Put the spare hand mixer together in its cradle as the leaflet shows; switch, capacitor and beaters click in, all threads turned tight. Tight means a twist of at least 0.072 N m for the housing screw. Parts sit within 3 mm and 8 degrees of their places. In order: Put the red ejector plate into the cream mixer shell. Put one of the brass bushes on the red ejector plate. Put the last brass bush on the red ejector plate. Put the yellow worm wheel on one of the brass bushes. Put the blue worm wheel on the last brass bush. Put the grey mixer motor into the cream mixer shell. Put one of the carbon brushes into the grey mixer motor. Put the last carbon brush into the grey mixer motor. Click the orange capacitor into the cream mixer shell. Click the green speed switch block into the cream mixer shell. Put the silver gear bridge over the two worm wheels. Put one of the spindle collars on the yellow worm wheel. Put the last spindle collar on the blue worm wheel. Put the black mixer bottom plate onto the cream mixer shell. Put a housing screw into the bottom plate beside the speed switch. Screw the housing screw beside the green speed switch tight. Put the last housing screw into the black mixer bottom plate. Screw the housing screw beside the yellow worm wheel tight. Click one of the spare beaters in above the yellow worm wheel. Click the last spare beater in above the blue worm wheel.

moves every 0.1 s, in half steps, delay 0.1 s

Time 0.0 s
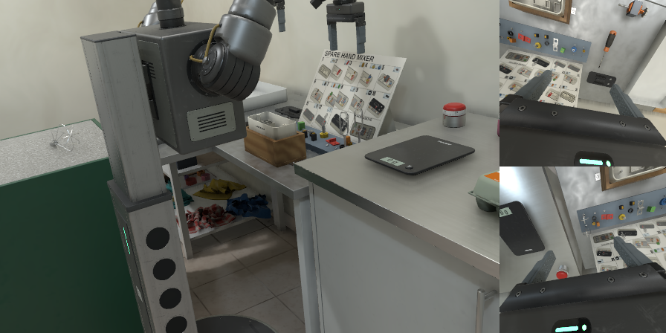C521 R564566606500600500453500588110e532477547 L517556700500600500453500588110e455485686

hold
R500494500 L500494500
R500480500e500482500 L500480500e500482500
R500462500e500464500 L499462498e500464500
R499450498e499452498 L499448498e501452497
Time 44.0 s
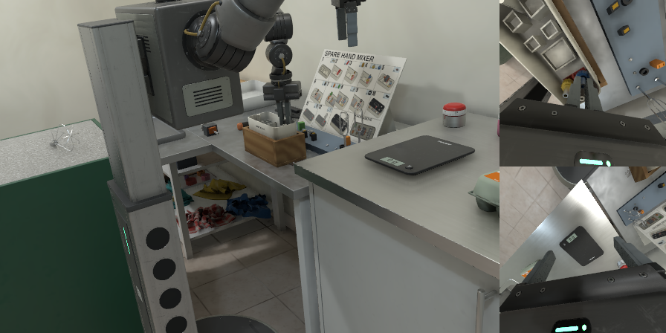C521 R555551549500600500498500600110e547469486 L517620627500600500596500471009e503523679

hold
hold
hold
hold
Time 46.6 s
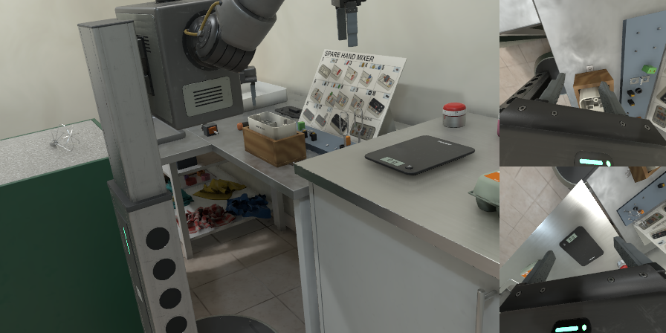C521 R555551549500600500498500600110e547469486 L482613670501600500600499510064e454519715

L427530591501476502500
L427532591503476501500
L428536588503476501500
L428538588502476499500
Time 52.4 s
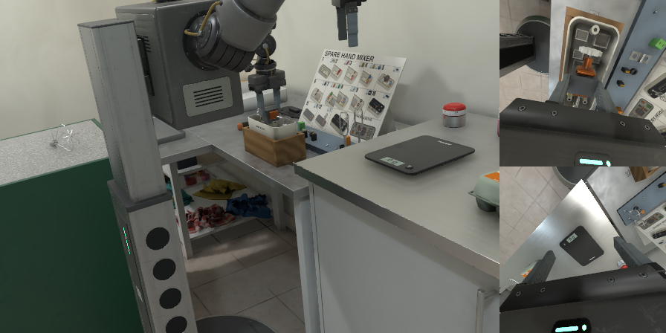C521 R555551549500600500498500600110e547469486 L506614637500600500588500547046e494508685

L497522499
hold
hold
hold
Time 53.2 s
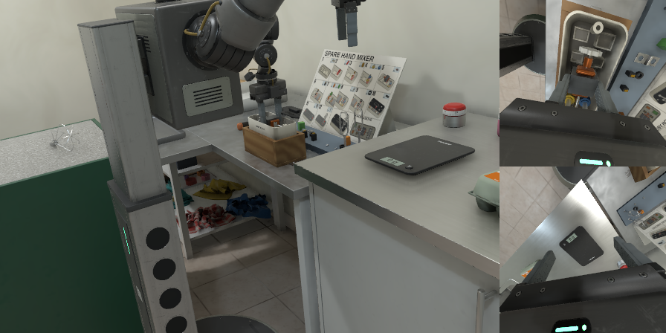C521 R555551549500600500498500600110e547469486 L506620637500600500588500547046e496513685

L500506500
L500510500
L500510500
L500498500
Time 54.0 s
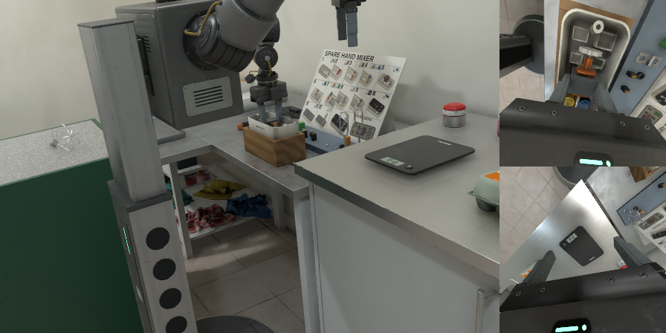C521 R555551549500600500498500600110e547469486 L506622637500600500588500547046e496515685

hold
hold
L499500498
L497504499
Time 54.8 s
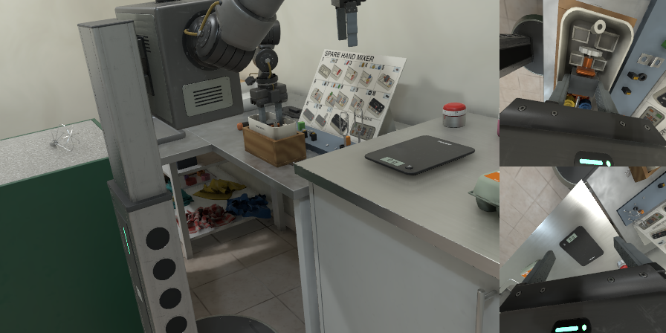C521 R555551549500600500498500600110e547469486 L506623637500600500588500547046e497517685

hold
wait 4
L500498500500500500510
L500500500500500500503
hold
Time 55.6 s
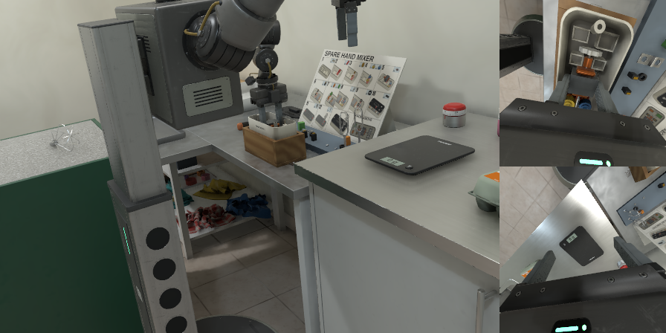C521 R555551549500600500498500600110e547469486 L506623637500600500588500547046e497517685

L499480498
L499448498
L507426506
L519420514500500500478
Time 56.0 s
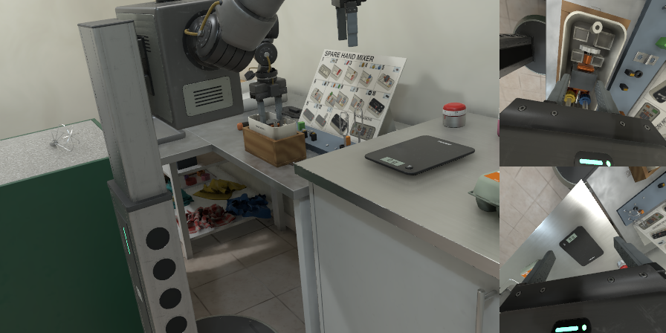C521 R555551549500600500498500600110e547469486 L507617637500600500588500547049e496513685

L541444531
L567480548500498500500e481486512
L584516556e499514509
L584540558500498500500
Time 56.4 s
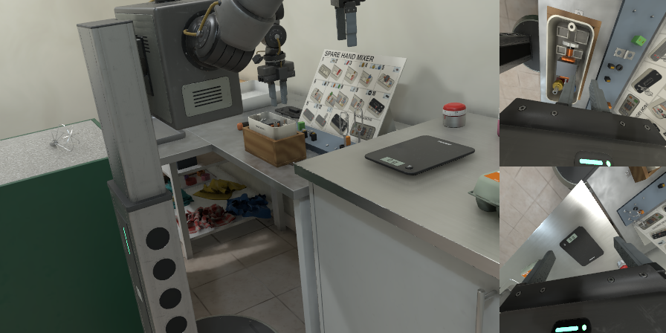C521 R554551549500600500498500600110e547469486 L516608644500600500588500547027e490504688

L575558551500498500500
L566570544
L544572529501498497500
L524570516
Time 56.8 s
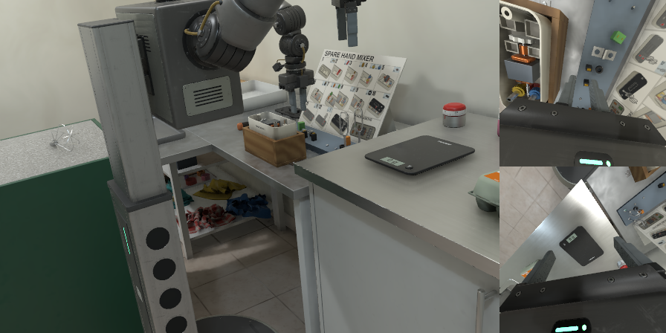C521 R555551549500600500498500600110e547469486 L531620654499600499588501548027e493513688

L507550506
L501524502
hold
L499500498
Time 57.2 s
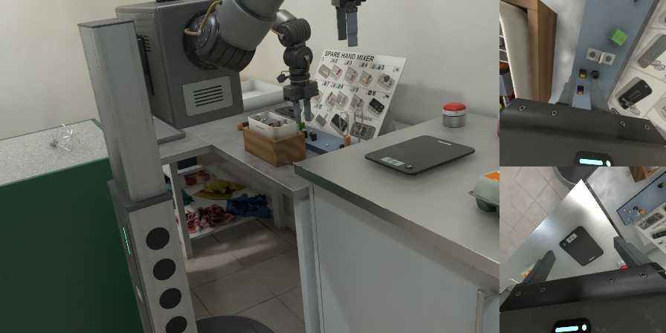C521 R555551549500600500498500600110e547469486 L533628656500600500587500549027e496522688

hold
L499504498e504498494
L500522500501498502500
L500540500501496502500e508538499
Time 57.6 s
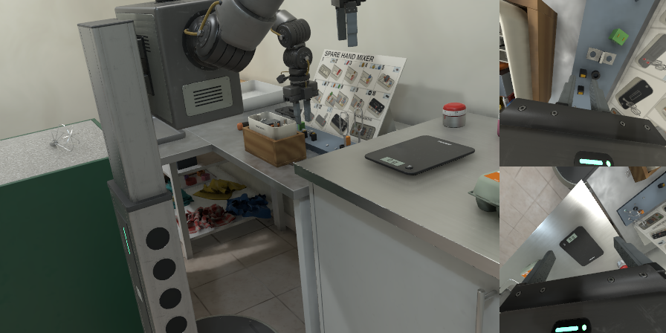C521 R555551549500600500498500600110e547469486 L533629655500600500587500549027e496521688

L500550500500496500500e503556507
L501542502e499548509
L501526502e500526504
hold
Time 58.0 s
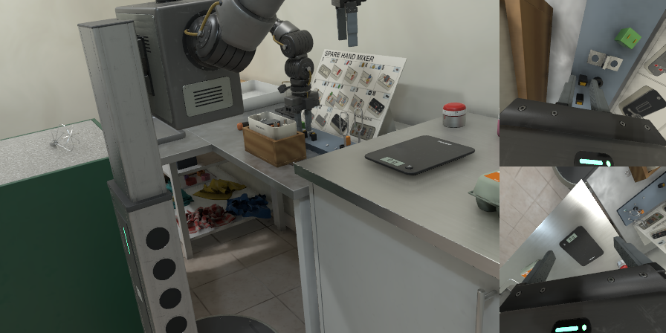C521 R555551549500600500498500600110e547469486 L533638656500600500586500551027e497530688

L499500498
L499498498500500500474
hold
hold
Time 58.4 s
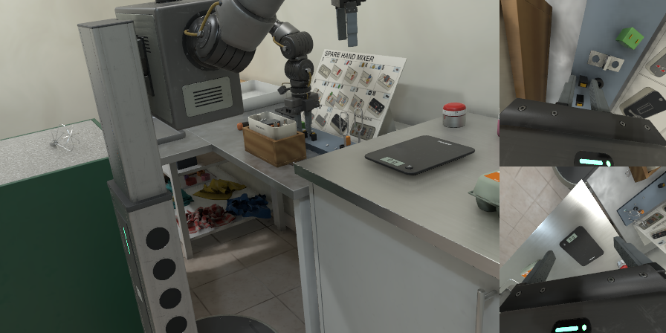C521 R555551549500600500498500600110e547469486 L533638655500600500586500551027e497531688

hold
hold
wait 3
L500468500
L497436499
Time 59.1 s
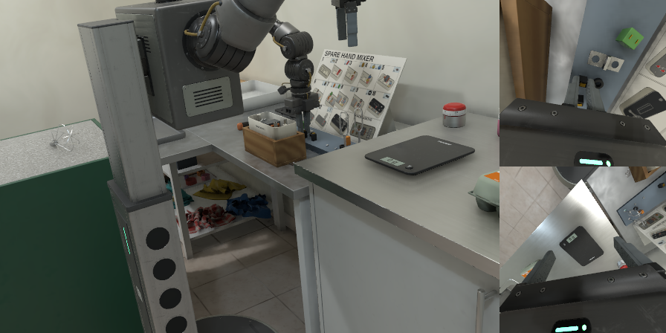C521 R555551549500600500498500600110e547469486 L533638655500600500586500551015e497531688

L482416492
L462416485
L447416481500502500500e470432512
L438420480e466430512
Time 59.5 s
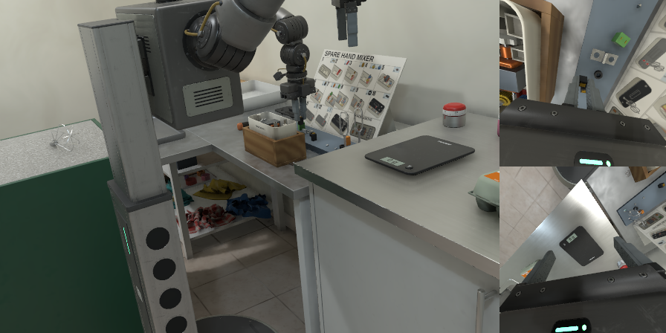C521 R555551549500600500498500600110e547469486 L530623654500600500586500551015e493521691

L427428476501504502500
L417442471
L409470468499504503500
L406500467
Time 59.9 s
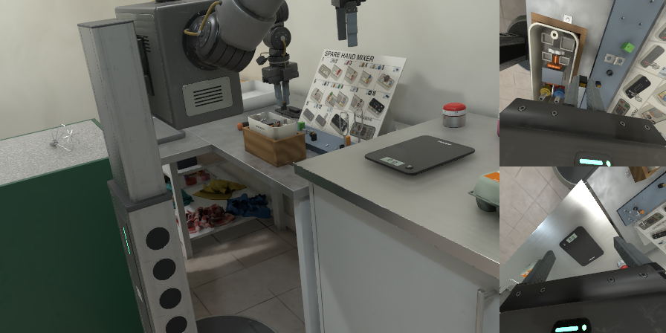C521 R555551549500600500498500600110e547469486 L515609649501600501587499549015e486508693

L420526473498502501500
L442538480500502500500e516526498
L468546490e521534493
L487544495
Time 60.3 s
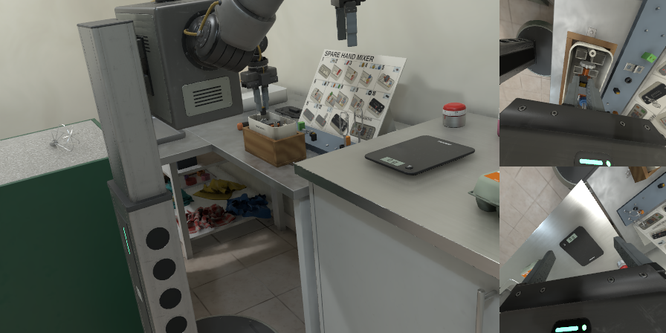C521 R555551549500600500498500600110e547469486 L499612644501600500588499547015e486510694

L497526497
hold
L498502501
hold
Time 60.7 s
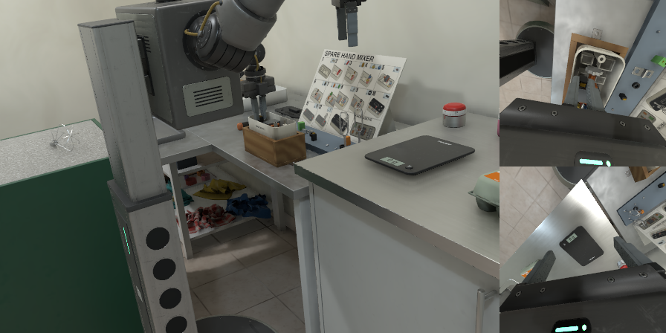C521 R555551549500600500498500600110e547469486 L498618643500600500588500547015e489515693

L500500500
hold
L503502501498500501500
L501506502
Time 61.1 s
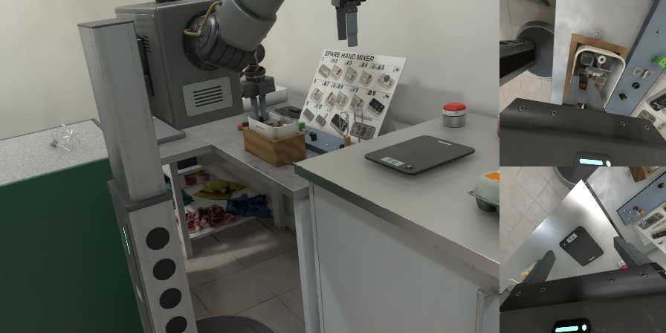C521 R555551549500600500498500600110e547469486 L498618643500600500588500547015e489516693

L500508500
L500510500
L500512500
L500512500
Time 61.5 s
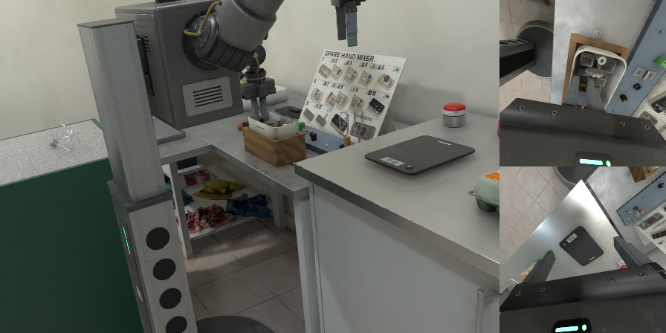C521 R555551549500600500498500600110e547469486 L498620643500600500588500547015e489517694

L500512500
L500512500
hold
L500500500
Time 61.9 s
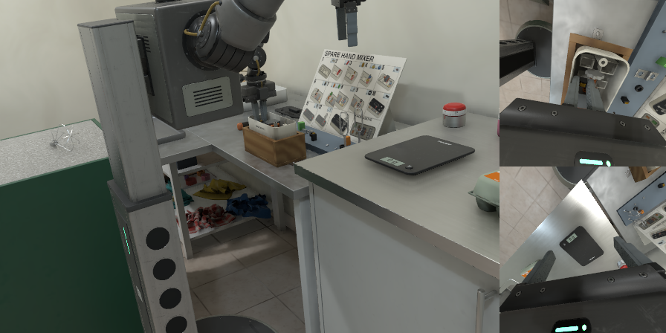C521 R555551549500600500498500600110e547469486 L498622643500600500588500547015e489519694

hold
hold
hold
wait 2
L500500500500500500510
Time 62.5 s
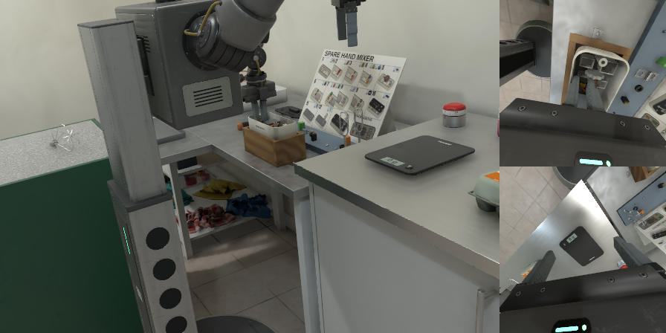C521 R555551549500600500498500600110e547469486 L498622643500600500588500547015e489520694

L500500500500500500504
hold
hold
L500494500
L500472500
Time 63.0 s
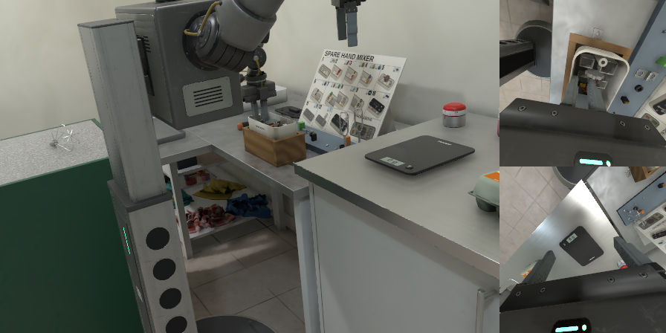C521 R555551549500600500498500600110e547469486 L498622643500600500588500547019e489520694

L509452501
L540452503500498500500
L575466504500494500508
L599482505500492500500
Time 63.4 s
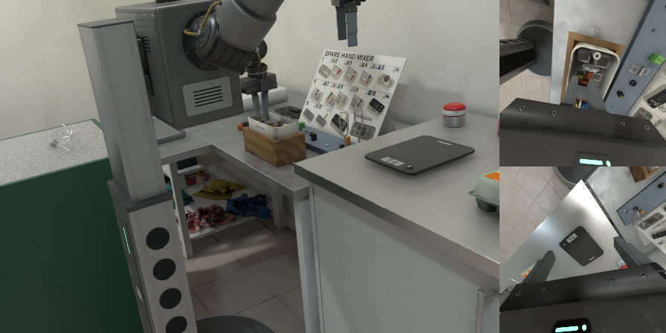C521 R555551549500600500498500600110e547469486 L501614644500600500588500548019e487513694

L609498507500492500500e530500468
L609516507500492500500e538510465
L604530507500492500500
L598544507502492499500
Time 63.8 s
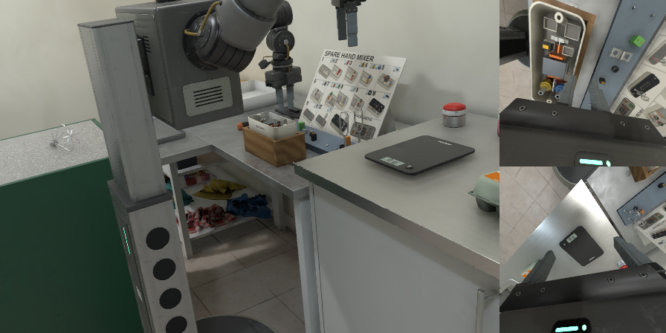C521 R555551549500600500498500600110e547469486 L522613645499600500585501552027e493512688

L585556506502494499500
L554562504501496497500
L525560503
L505536502
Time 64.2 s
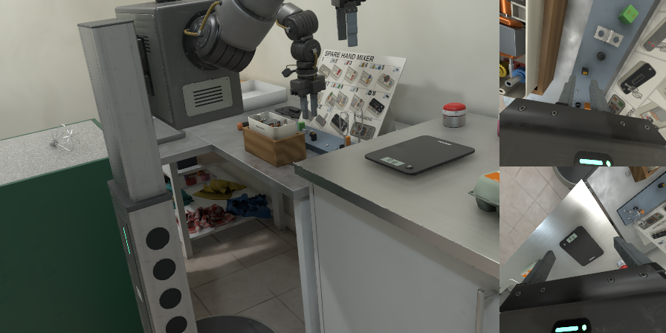C521 R555551549500600500498500600110e547469486 L539623646499600500583501556027e501522681

L498514501
hold
hold
L502504499
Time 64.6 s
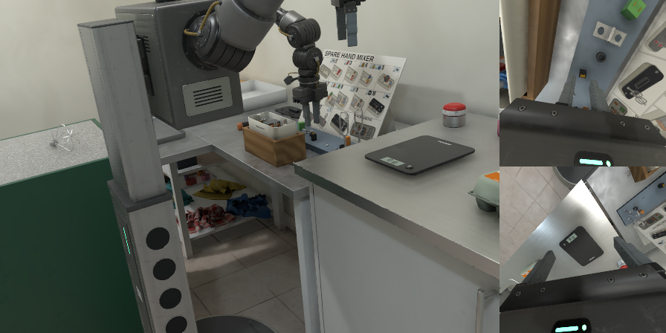C521 R555551549500600500498500600110e547469486 L540628646500600500583500556027e502525681

L502520499500498500500
L500540500500496500500
L499548498
L500542500
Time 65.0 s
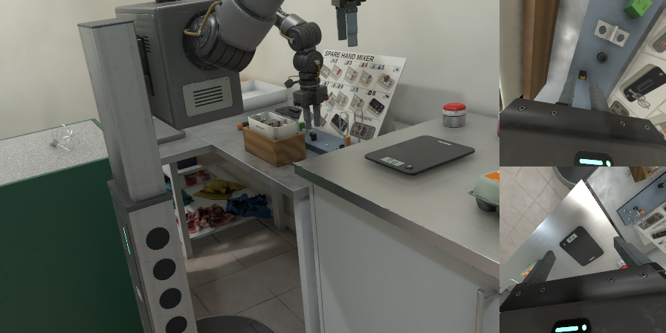C521 R555551549500600500498500600110e547469486 L540632646500600500582500558027e503529681

L500526500
Le503500497
hold
L500498500500500500473
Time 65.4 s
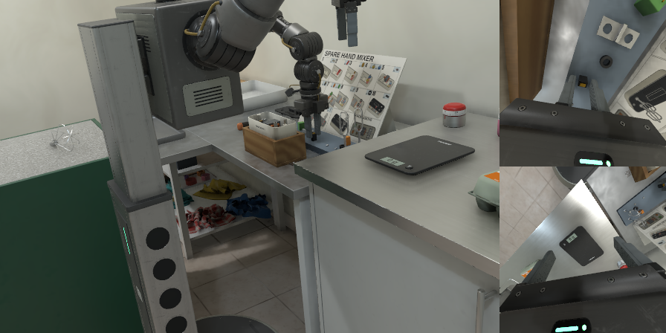C521 R555551549500600500498500600110e547469486 L540638646500600500582500558027e504533680

hold
hold
hold
hold
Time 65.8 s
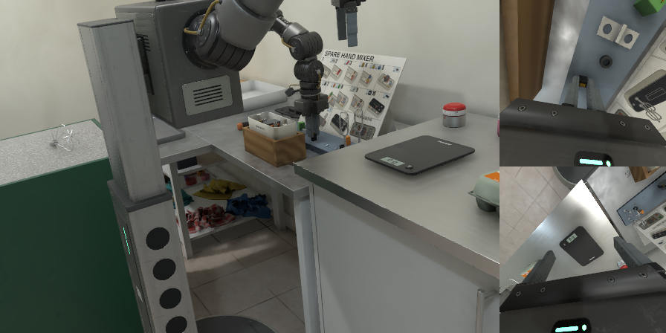C521 R555551549500600500498500600110e547469486 L540638646500600500581500558015e504532680

hold
L500482500
L496460500
L478434500500502500500
L460416503500504500500
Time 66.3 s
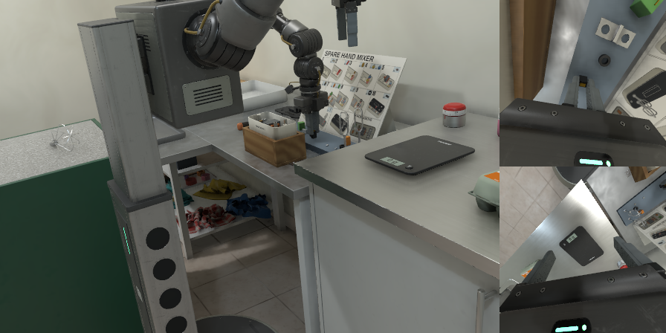C521 R555551549500600500498500600110e547469486 L540634646500600500582500558015e503530680

L446406505500506500500
L439406504499506503500e456422529
L428414504499508503500e450426527
L417426504501510502500e446436531
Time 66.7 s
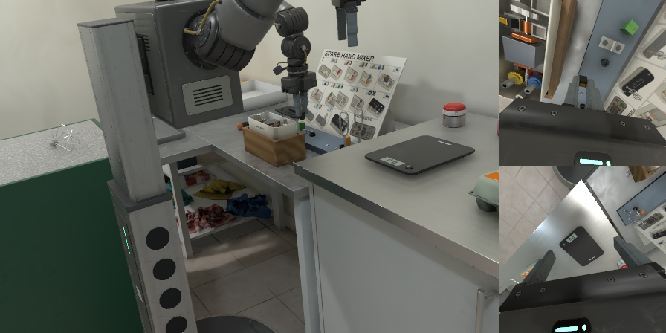C521 R555551549500600500498500600110e547469486 L530616646501600500584499555015e496516686

L405460505501510502500e450464536
L402494503499510503500e462492533
L424526505499508503500e480514525
L454542504
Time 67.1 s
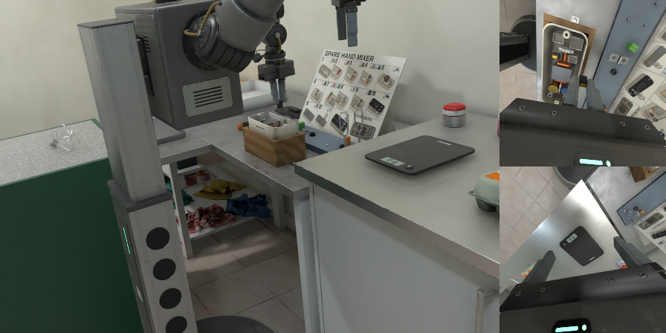C521 R555551549500600500498500600110e547469486 L512607647500600500587500549015e486508693

L480548499500502500500
L493546499
L499528498
hold
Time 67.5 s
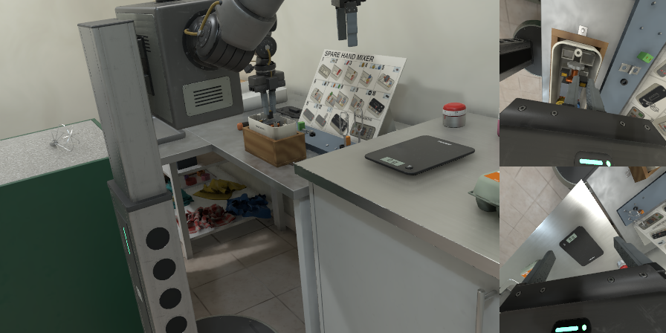C521 R555551549500600500498500600110e547469486 L506616648500600500588500547015e486515695

hold
L498500501
hold
hold
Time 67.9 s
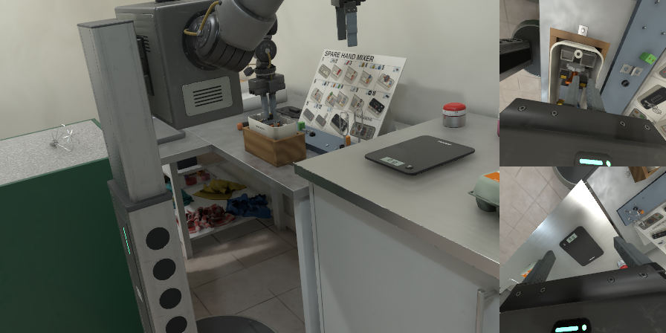C521 R555551549500600500498500600110e547469486 L506618648500600500588500547015e487516695

L500502500
L500504500
L500508500
L500512500
L500512500
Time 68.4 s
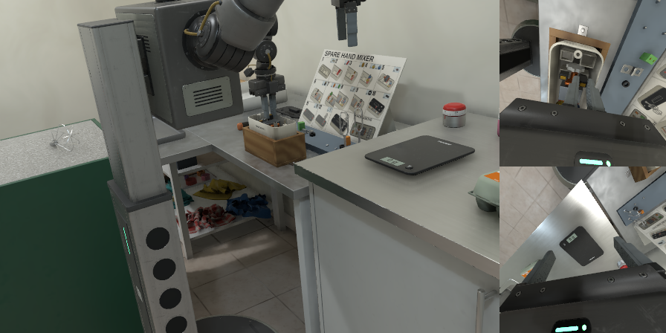C521 R555551549500600500498500600110e547469486 L506619648500600500588500547015e487517695

L500500500
hold
hold
hold
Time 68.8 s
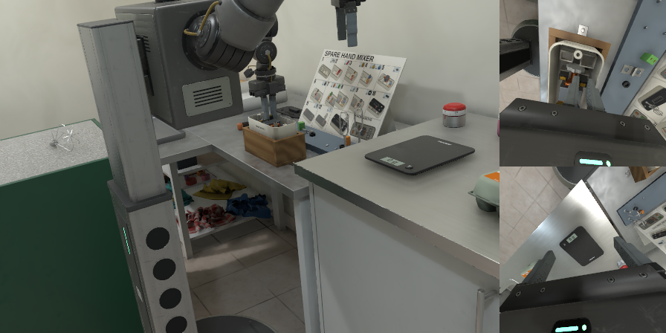C521 R555551549500600500498500600110e547469486 L506619648500600500588500547015e487517695

hold
hold
hold
L500504500
L500508500
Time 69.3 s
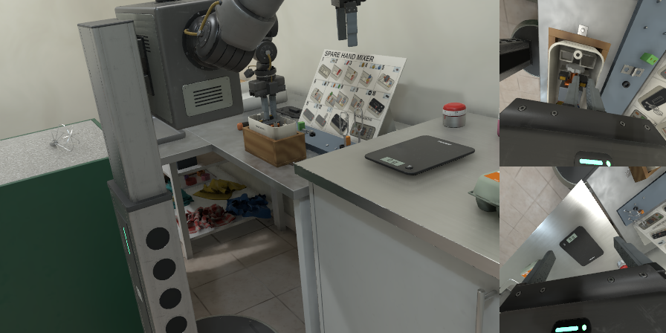C521 R555551549500600500498500600110e547469486 L506619648500600500588500547015e487517695

L500512500
L500512500
L500512500
hold
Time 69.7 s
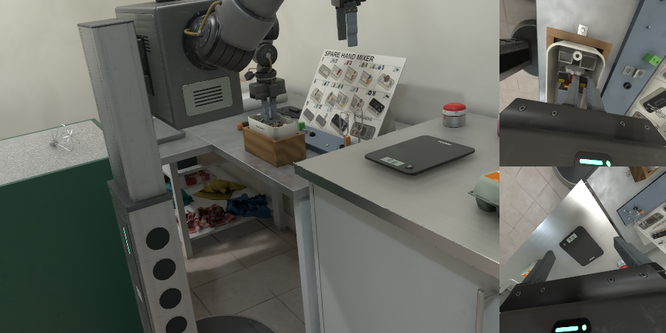C521 R555551549500600500498500600110e547469486 L506621648500600500588500547015e488519695

hold
hold
hold
L500500500
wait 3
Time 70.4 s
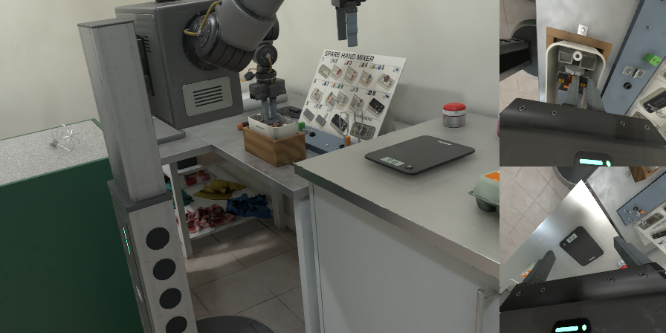C521 R555551549500600500498500600110e547469486 L506622648500600500588500547015e488519696

L500500500500500500510
L500500500500500500504
hold
hold
L500488500
